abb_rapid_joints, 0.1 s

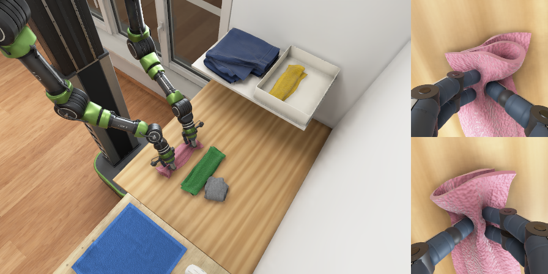R joints -35 2 66 -38 -42 -118, 444 -20 26, 0 -1 -100, -100 7 0, 9, tips 0 -15 145, 12 11 147, -12 12 146. L joints -10 -8 77 9 -30 166, 437 150 27, 0 0 -100, 96 -29 0, 7, tips 0 15 146, 12 -7 147, -12 -10 147. Torso joints 841. Base. Camera 903 -365 1241, -30 42 -85, 76 65 5
T_ROB_R: MoveAbsJ [-35.3,2.4,66.1,-37.9,-42.4,-118.2], vmax, fine, tool0;
T_ROB_R: g_MoveTo 9.2;
T_ROB_R: Set_thumb [0.0,-14.6,145.4];
T_ROB_R: Set_index [11.5,11.3,146.7];
T_ROB_R: Set_middle [-11.5,12.1,146.2];
T_ROB_L: MoveAbsJ [-9.8,-8.0,77.3,9.4,-29.6,166.4], vmax, fine, tool0;
T_ROB_L: g_MoveTo 7.1;
T_ROB_L: Set_thumb [0.0,15.4,145.8];
T_ROB_L: Set_index [11.5,-7.4,147.3];
T_ROB_L: Set_middle [-11.5,-10.2,147.3];
Set_torso [840.8];
Set_base [0.0,0.0,0.0];

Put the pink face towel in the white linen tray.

T_ROB_R: MoveAbsJ [-35.3,1.9,67.8,-37.2,-43.4,-119.3], vmax, fine, tool0;
T_ROB_R: g_MoveTo 0.5;
T_ROB_R: Set_thumb [0.0,-4.7,141.6];
T_ROB_R: Set_index [11.5,3.7,144.3];
T_ROB_R: Set_middle [-11.5,5.8,144.1];
T_ROB_L: MoveAbsJ [-9.8,-8.5,79.1,9.0,-30.9,166.8], vmax, fine, tool0;
T_ROB_L: g_MoveTo 0.0;
T_ROB_L: Set_thumb [0.0,3.0,140.8];
T_ROB_L: Set_index [11.5,2.5,143.0];
T_ROB_L: Set_middle [-11.5,-0.3,143.0];
Set_base [-0.1,0.0,0.0];
